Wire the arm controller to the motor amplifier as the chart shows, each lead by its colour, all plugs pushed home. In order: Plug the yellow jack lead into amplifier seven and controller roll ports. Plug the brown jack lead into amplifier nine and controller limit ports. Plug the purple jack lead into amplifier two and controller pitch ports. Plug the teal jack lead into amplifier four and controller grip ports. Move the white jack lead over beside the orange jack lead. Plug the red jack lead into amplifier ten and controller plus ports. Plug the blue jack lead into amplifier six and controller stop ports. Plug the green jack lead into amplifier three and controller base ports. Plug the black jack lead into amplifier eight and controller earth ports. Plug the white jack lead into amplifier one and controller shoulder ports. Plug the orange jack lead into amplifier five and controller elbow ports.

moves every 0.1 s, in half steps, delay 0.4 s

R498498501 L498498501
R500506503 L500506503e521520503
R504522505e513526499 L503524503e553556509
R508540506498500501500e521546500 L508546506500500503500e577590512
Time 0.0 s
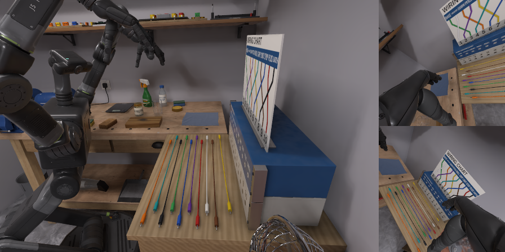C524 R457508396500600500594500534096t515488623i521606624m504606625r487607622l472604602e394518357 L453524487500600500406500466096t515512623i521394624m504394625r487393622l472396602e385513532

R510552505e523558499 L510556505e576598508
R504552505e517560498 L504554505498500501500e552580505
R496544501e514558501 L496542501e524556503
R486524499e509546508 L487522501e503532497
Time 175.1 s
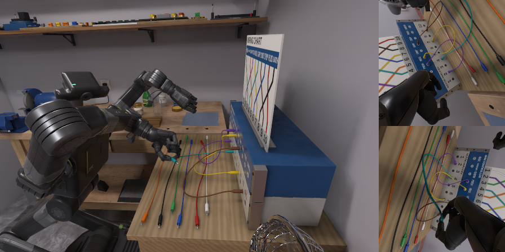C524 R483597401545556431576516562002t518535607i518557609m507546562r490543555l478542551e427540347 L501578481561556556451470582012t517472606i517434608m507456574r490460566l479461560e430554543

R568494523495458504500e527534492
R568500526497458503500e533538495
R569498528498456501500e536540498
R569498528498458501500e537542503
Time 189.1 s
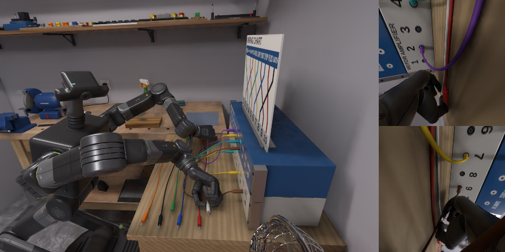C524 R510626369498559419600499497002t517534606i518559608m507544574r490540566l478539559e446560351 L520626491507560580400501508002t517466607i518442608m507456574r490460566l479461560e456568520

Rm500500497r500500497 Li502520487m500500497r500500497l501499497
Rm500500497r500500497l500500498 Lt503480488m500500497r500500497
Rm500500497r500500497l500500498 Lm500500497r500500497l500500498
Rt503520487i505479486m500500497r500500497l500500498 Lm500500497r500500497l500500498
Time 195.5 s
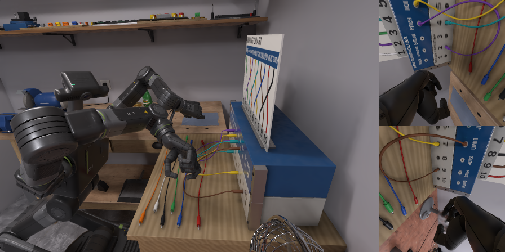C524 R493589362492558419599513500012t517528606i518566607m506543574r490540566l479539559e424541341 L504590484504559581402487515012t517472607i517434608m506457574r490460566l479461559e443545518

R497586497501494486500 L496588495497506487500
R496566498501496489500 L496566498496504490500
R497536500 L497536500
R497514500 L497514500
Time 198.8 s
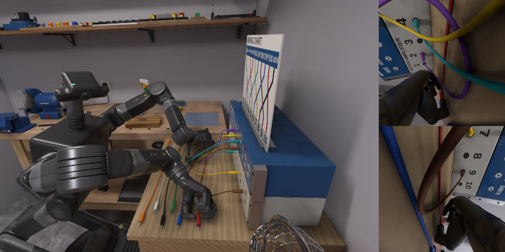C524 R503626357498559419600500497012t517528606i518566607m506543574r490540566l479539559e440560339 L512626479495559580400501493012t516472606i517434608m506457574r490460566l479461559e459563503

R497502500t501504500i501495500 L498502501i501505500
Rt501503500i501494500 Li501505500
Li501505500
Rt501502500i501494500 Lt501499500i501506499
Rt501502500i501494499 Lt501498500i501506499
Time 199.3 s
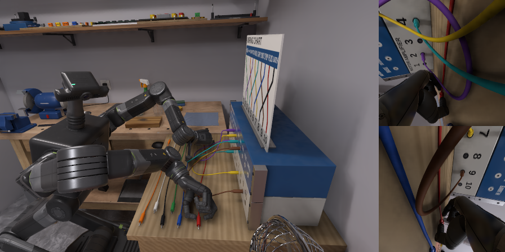C524 R503626358498559419600499497008t516531607i517564608m506543574r490540566l479539559e440560339 L513626479495559580400501493007t517468606i517436608m506457574r490460566l479461559e459563503

Ri501494499 Lt501497500
Rt500503500i501494499 Li501505500
Rt501501499i501496498 Lt500497500i500501500
Rt501509494i502489493m500500498r500501498l500500498 Lt501495497i501507496m500500499r500500499l500500499
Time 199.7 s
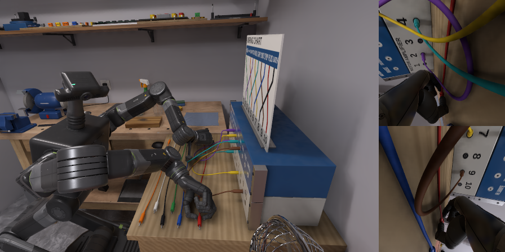C524 R503626358498559419600499497004t517533607i518561609m506543574r490540566l479539559e440560339 L513626479495559580400501493004t517467606i518439608m506457574r490460566l479461559e459563503

Rt503517489i504483488m500500497r500500497l501500497 Lt502487492i503515491m500500497r500500497l500500497
Rt503519488i504481487m500500497r500500497 Lt503481487i504520486l501500497
Rt503520488i504480487m500500497r500500497l501501497 L497502500t503481488i504520487m500500497r500500497
Rm500500497r500500497 Li504520487m500500497r500500497l501499497
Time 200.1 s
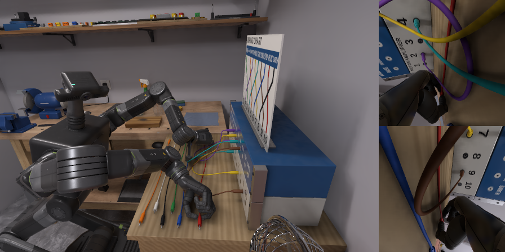C524 R503626357498559419600499497001t517535606i518558608m506543574r490540566l479539559e440560339 L513626479495559580400501493001t517465606i518441608m506457574r490460566l479461559e459563503

Rm500500497r500500497l500500498 Lm500500497
Ri504480486m500500497r500500497l500500498 Lm500500497r500500497l500500498
Lt503481487i504521486m500500497r500500497l500500498
Rm500500497r500501497l500501498
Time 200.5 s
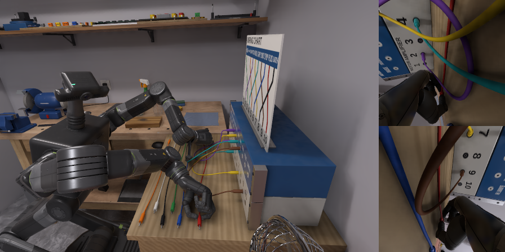C524 R503626357498559419600499497000t518535606i519558608m506543570r490540562l479540556e439560339 L513626479495559580400501493000t517464606i519441608m507457571r490460562l479461556e459563503

Lm500500497r500499498l500499498
hold
Rm500501498r499501499l500501499
Lt503480487m500499498r499499499l500499499
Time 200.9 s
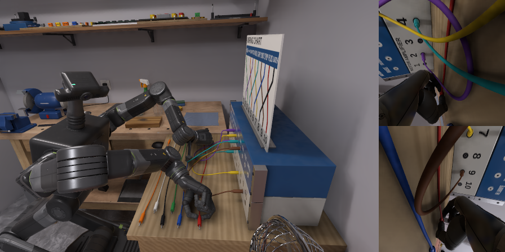C524 R503626357498559419600499497000t517535606i519557608m506543567r490540559l479540553e439560339 L513626479495559580400501493000t517464606i519442608m507457567r491460559l479460553e459563503

hold
Rm500501499r500501499l500500499
Lt503481487i504521486m500499499r500499499
R496498501t503518489i504482488r500501499 L496496501t503482488i504520487
R494488502t503517490i504482489 L494486500t503483489i504519488r500499499
R488470505i503483489 L489468499500502500500
R482450507498496501500t501515491i503485491 L482452497500506500500t502486492i503515491r500499499l500499499
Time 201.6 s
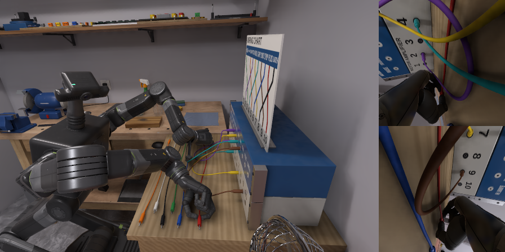C524 R503626357498559419600499497001t517535606i519557608m506545563r490542556l478542551e439560339 L513625479495559580400501493000t517464606i519442608m507456563r490458557l478459551e459563503

R465444509500490503500t501511494i502489494r500501499 L463446497501514504500t501491495i502511494m500500499
R450448509500486506500t500507496i500493496m500500499l500501500 L446448499501524507500t501492496i502509495e468458536
R435452511499482508500i501493496 L433452500502532509500e461456547
R428452512499480511500 L426454501502536509500m500500501e457460554
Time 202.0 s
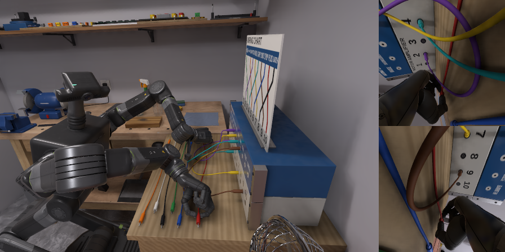C524 R502622358498559419600500498001t518535607i519557608m506545562r490543556l478542551e439559338 L512622478496559580400500494001t517464606i518442608m507455562r490457556l478459551e458562504

R425454512499478511500i502492495m500500501l501500500 L423458503502538511500i501510495l500500501e455468558
R430456511498476513500t501510494i502491494 L426458501502538511500t502490495i502511494
R445452510496474511500t501511494i502489494 L441454487502536511500t502488494i502513493
R463452509496472511500t501513493i502488493e459506462 L458452470504534510500t502486492i503514491
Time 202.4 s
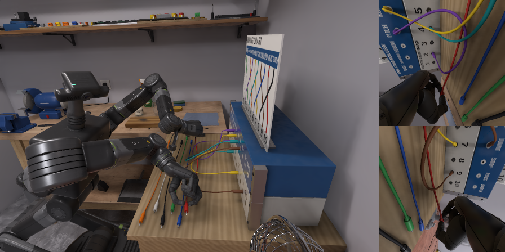C524 R492612360504558419600504508002t518535606i518557608m506545562r490543555l478542550e431553334 L501612478507558581401496512001t517464606i519442608m507455561r490457555l478458550e452553511

R484450506496468511500t501512494i501489493e466520458 L479450452506534510500t502485491i499514490
R500450503496464511500t501507497i500493496e473532457 L496448437506532510500t503489494i497510493
R510446502495462510500t501507496e474526464 L504446428506532510500t503492496i500508495l501500500
R511448504495462510500t501508495i500492495e474520470 L504446428505532509500i499509494
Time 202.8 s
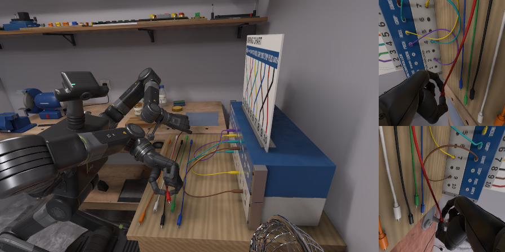C524 R480603362514558420596512526001t518535606i520557608m506545563r490544555l478542550e420549326 L489603476524558577408489537000t517464606i525444609m507455562r490457555l478458551e443548521

R512450505495460510500t501510494i501490494e481524472 L505448429505532509500t503490495i498510494
R515456505495460510500t501512493i502489493e488530474 L508454432504532507500t503488493i502512493
R524472503495460507500t502514492i503487492 L515464434504532505500t503486492i503513492
R533486501495460504500t502515491i503486491 L523476435503532503500t502484491i500514490
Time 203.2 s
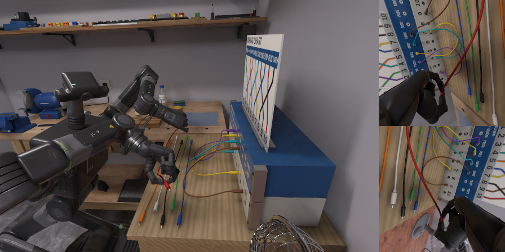C524 R481593363530557423586520548002t518535606i519557608m506545563r490544555l478542550e414554318 L489593463537557573420480556000t517464606i521443609m507455562r490457555l478458551e441543519

R538498501497460503500t502516490 L529484435503532503500t503483490i497515489
R540506500498460501500 L530490437503532500500t503487493i502512493e518508471
R541510501498458501500t502516491i503485490 L530490437503532500500t503486492i503513492e516508473
R543508500497458500500 L530490437503532500500t502484491i502514491e518510471
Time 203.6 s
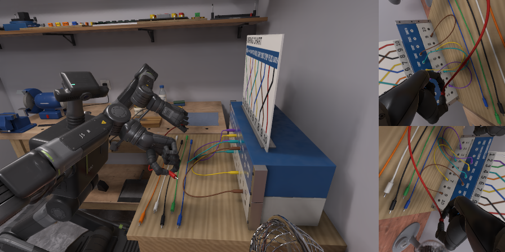C524 R485586364547557432568526568002t518535606i518557608m506545563r490544555l478542550e411559313 L492585449550557565435475572000t517464606i522443609m507455562r490457555l478458551e441541513

R544508502497458500500 L530492437501532502500t502483489i503515490e522516473
R544508502498460501500 L531492438500532500500e522518473
R544508502498460501500 L531492438500532500500i502516490e522520473
R545512500497460500500 L531490438502532499500
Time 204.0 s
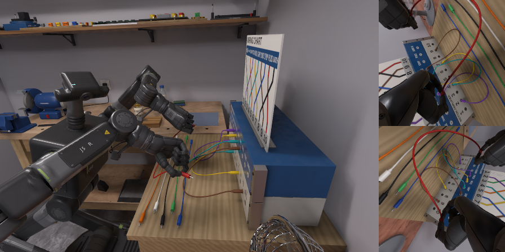C524 R495588364563557447546528584002t518535606i519557608m506545563r490544555l478542550e409565309 L499583435562556554452472583001t518465607i518443608m507455563r490457555l478458551e445542507

R547524502500466500500 L531492444503528500500
R548542503501474502500 L529496448501524502500
R549564508504484499500t501514492i503487492 L529498457500520500500
R550580509507492499500t501509495i502491495m500500499e529532506 L525502462499514498500
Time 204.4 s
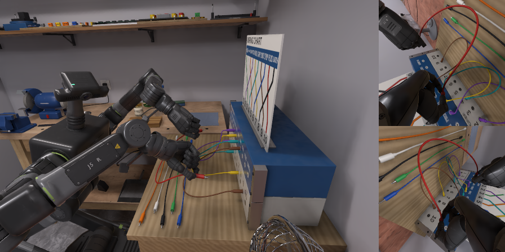C524 R504590365575557465521529593002t518535606i518557608m506545563r490544555l478542550e411570308 L506582422572556540472471591000t518464607i519443609m507455563r490457555l478458551e449546501

R550584509511498498500t500508496i501493496e528530508 L520502472499510498500
R549574508511500498500t501510495i502491495 L514502477499508498500t502487492i502512492
R544558504511500498500t501511494i502489494 L508498488t501492495i501508495
R538542501511500498500t501513493i502488493m500500501 Lt501492496
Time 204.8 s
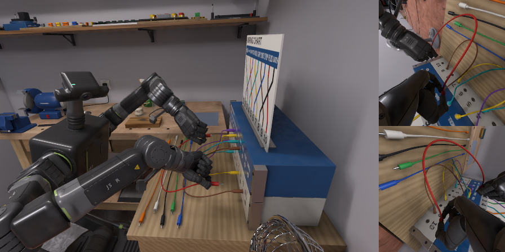C524 R515600366579557479506528596002t518535606i518557608m506545563r490544555l478542550e415575309 L513581411577556529486469594000t518464607i519443609m507455563r490457555l478458551e453550495

R528524499510500496500t501512493i502489493
R518512500506500498500t500507496i500493496
Rt501506497
R501500502
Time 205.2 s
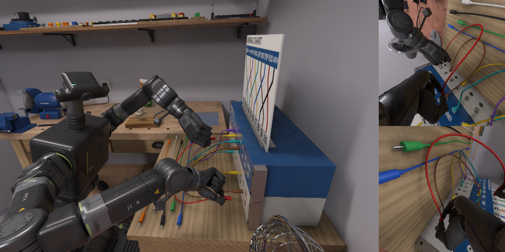C524 R525614367579558484506520598002t518535606i518557608m506545562r490544555l478542550e421581310 L516582406579556526490470595001t518465607i518443608m507455563r490457555l478458551e455552491

hold
hold
hold
hold
